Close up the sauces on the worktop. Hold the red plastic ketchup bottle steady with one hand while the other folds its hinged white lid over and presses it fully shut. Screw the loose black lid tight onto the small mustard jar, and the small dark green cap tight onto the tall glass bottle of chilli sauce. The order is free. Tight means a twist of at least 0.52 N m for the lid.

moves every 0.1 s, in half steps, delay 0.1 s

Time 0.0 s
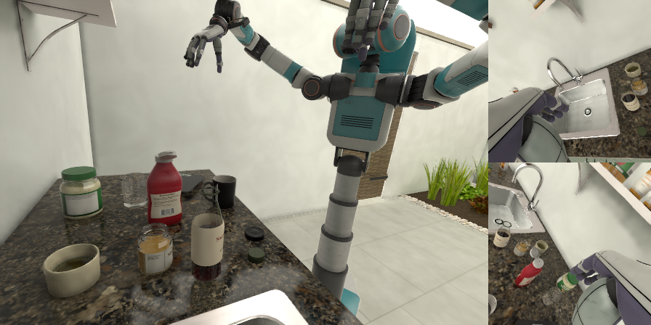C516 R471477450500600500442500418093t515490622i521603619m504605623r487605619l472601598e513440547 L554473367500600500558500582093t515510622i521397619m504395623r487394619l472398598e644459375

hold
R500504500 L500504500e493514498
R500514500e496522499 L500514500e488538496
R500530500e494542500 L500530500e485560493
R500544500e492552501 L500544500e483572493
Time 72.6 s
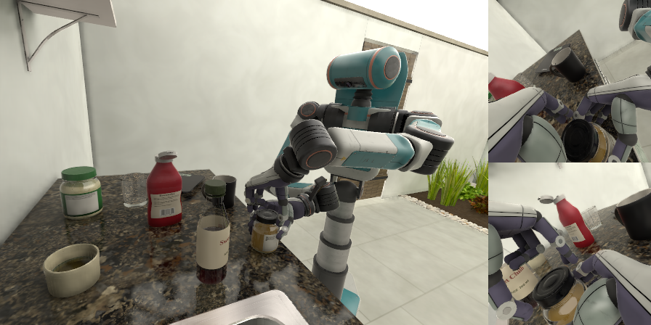C516 R522578376456534417412500547060t515508623i521584623m505583624r488583620l472576607e542583477 L521566375500600500568500427072t515496622i524409623m506409623r491469578l482468570e610521383

R502496499 L511438507
R502488499t498523494r500496500l501499500 L521420511
R498478501 L532408518e538456476
R480468503 L538404522e541452477
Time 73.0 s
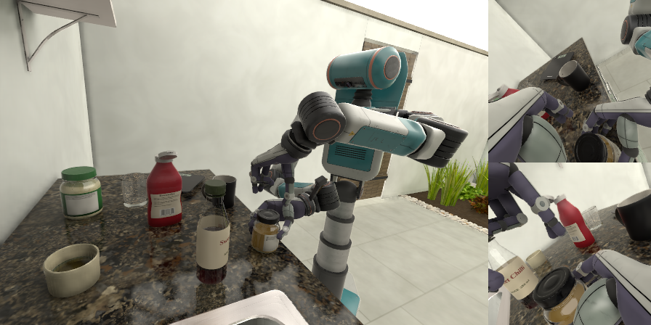C516 R522577375456535417412500547060t514508623i521583623m505583624r488583620l472576607e542583477 L523554377500600500568500427072t515496622i524409623m506409623r491469578l482468570e613516381

R459462504t501524495m500484497l500499500 L539406524e538454482
R432468505 L533418522
R413478506e456480518 L528434518
R405482509t503524495l500499500e452478521 L519454512
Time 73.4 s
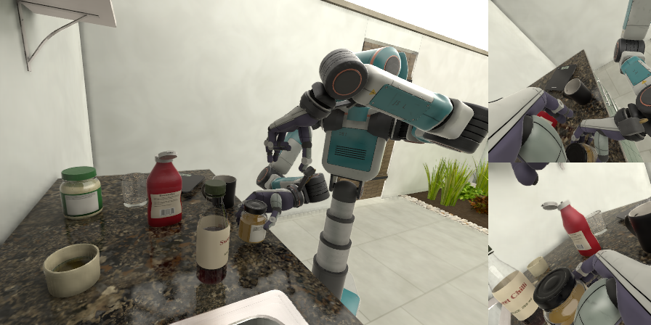C516 R513572376456535417412500547060t513508623i521583623m505583624r488583620l472577607e537581477 L531534381499600499568500427072t515496622i524409623m506409623r491469578l482468570e622506376

R406482511e454478521 L512470509
R405482507e459476517 L506486504
R406484500e463474509
R410488488e469472496
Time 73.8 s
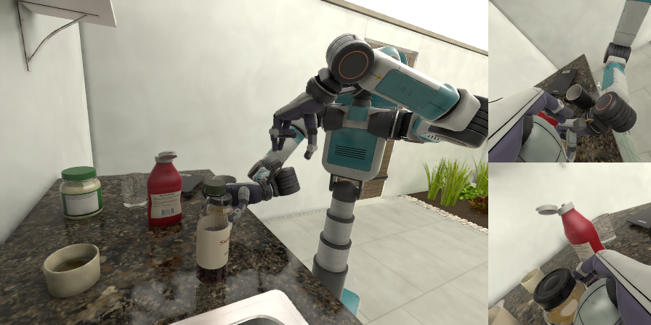C516 R489568377456535417412500547060t514508623i521583623m505583624r488583620l471576607e527576482 L534527383500600500568500427072t515496622i524409623m506409623r491469578l482468570e624503376

R412492474e477470478 L503500501
R421500452e491466457
R433510433t504524495l499500500e502462435
R446514422e512458421
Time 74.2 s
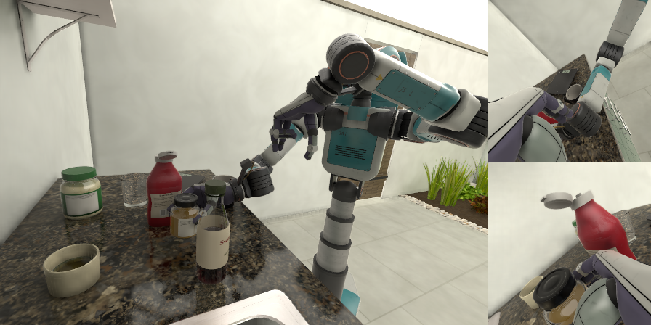C516 R473568371456534417412500547060t514508623i521583623m505583624r488583620l471576607e522570478 L534527383500600500568500427072t515496622i524409623m506409623r491469578l482468570e624503376

R457516422i499488499l501499500e521454416
R471520438e523458428
R485526459e521470448
R495526481
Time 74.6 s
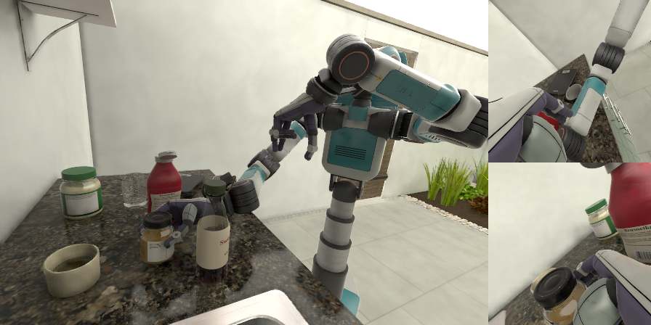C516 R461574354456534417412500547060t515508623i520583623m504583624r487583620l472576607e526560461 L534528383500600500568500427072t515496622i524409623m506409623r491469578l482468570e624503376

R502522493t502518497i500491500m500488498r500497500l501498501
R504510501t500506499i500497500m500496499r500499500l500500501
Rt499500500i500501500m500501500r500501500l500501500
Rt499499500l499502499
